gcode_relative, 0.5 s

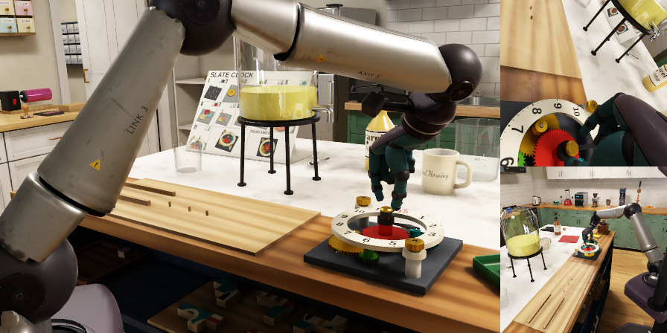R 594 137 103, 0 0 -100, -4 100 0, 18, tips 15 24 124, 15 70 125, 6 43 74, -10 40 66, -22 39 59. Base. Camera 187 -543 359, 24 94 -25, 97 -26 -3

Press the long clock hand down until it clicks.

G91 G1 X0.1 Y-1.2 Z-11.3 A0.0 B0.0 C0.0 S16.8
M100 (thumb) 0.1 1.0 0.2
M100 (index) 0.2 -0.9 0.3
